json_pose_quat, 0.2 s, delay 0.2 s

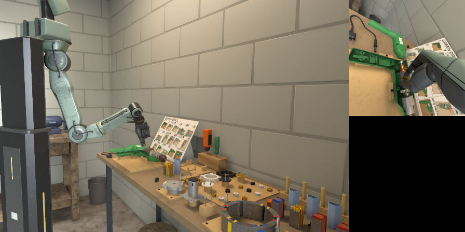R 469 -290 115, 9 -15 -98, 92 39 3, 3, tips 20 41 148, 21 72 149, 8 54 76, -14 52 67. Base. Camera -816 -1155 431, 89 44 -9, 45 -89 1
{"arm": {"position": [0.469, -0.290, 0.115], "rotation": [0.080, 0.552, 0.829, -0.037], "gripper": 0.003, "thumb": [0.020, 0.041, 0.148], "index": [0.021, 0.072, 0.149], "middle": [0.008, 0.054, 0.076], "ring": [-0.014, 0.052, 0.067]}, "base": [0.000, 0.000, 0.000]}

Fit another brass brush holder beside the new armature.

{"arm": {"position": [0.495, -0.267, 0.114], "rotation": [0.084, 0.423, 0.902, -0.021], "gripper": 0.000, "thumb": [0.021, 0.050, 0.145], "index": [0.023, 0.064, 0.147]}}
